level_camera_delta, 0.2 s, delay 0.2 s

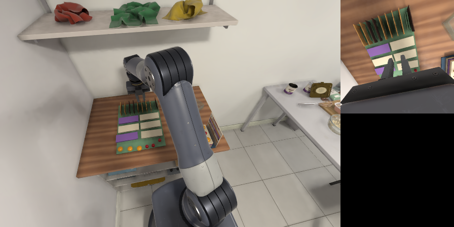R -162 553 569, -1 100 7, 98 0 21, 22. Base. Head -16 50. Camera 741, 0 77 64, 100 0 0

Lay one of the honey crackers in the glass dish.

R476543561504502501492 B500500500 E500500
